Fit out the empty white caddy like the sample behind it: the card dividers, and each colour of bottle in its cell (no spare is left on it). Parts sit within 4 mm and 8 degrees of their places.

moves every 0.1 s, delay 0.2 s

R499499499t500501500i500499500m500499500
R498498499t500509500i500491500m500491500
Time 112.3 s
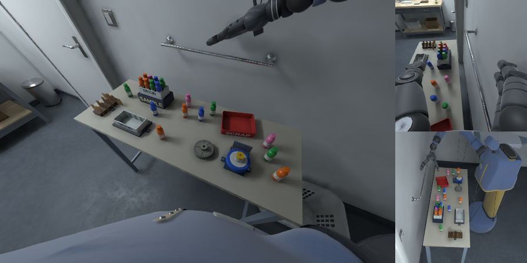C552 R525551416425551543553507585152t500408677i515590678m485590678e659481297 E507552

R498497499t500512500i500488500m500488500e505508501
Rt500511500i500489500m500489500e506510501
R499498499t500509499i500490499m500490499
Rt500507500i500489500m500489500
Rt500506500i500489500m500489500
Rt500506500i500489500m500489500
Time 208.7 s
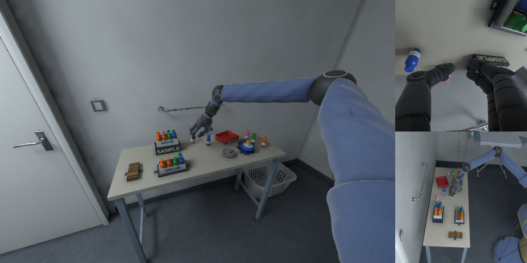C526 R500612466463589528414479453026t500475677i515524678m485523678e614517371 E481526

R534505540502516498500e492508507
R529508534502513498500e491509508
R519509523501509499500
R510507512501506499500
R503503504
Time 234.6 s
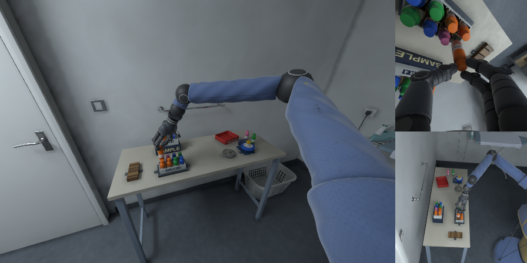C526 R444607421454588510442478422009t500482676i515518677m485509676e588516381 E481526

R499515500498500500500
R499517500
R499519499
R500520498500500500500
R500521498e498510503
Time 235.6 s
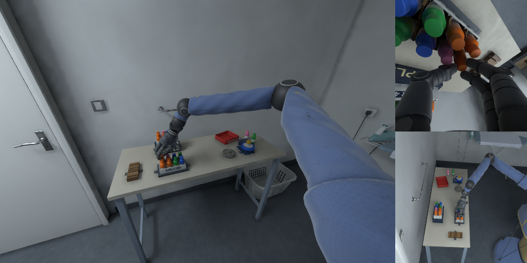C526 R444624421454588507443476422010t500481676i515518677m485509676e586525384 E481526

Rt500496500i500504499m500505500
Rt500495500i500505500m500510501
Rm500510501
Rt500497500m500509502
hold
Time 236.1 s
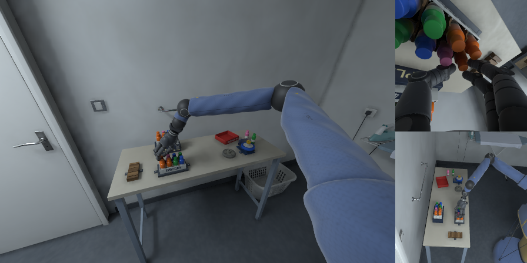C526 R444625421453588507443476422021t500476676i515523677m485515676e587526385 E481526

R499497499m500503501
R499490499i500499500
R500481498
R500471497t500501500m500501500
R502464494t500495500i500504500m500506500e504483494
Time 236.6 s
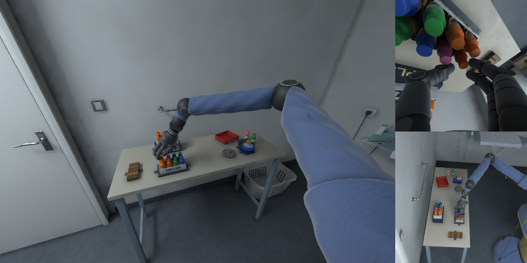C526 R444622421454588507442476422027t500474676i515525678m485522678e587525384 E481526

R509462484t500487500i500513500m500514500e512481491
R515464474t500479500i500521500m500522500e520482488
R520468467t500474500i500526500m500527500
R521472465t500473500i500528500m500528500
R517478471t500474500i500529500m500528500
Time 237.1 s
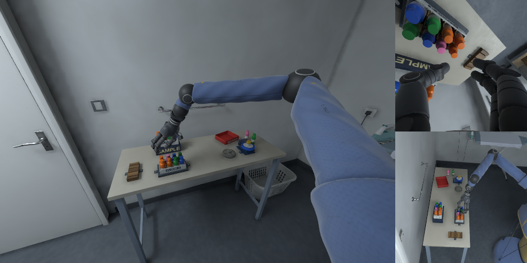C526 R449604414453588507442476422056t500460677i515538678m485538678e593516380 E481526

R512486479t500481500i500520500m500520500
R505492489
hold
hold
hold
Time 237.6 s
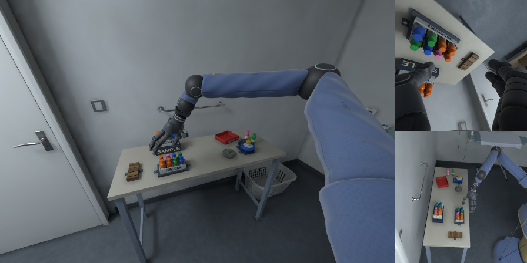C526 R456596403453588507442476422118t500429677i515570678m485570678e602512375 E481526

hold
hold
hold
hold
hold
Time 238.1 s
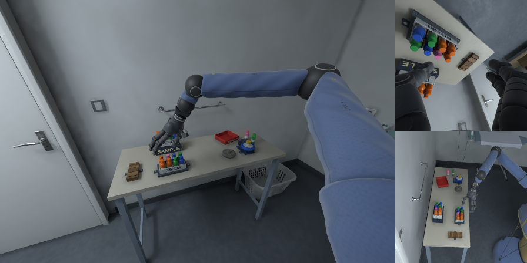C526 R456596403453588507442476422119t500429677i515570678m485570678e602512375 E481526

hold
hold
hold
hold
hold
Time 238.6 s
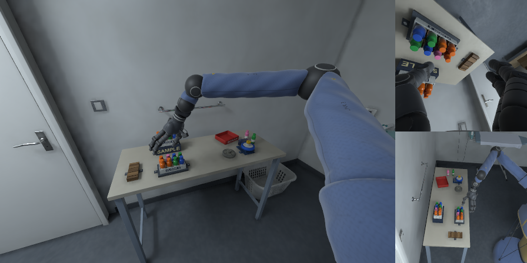C526 R456596403453588507442476422119t500429677i515570678m485570678e602512375 E481526

done
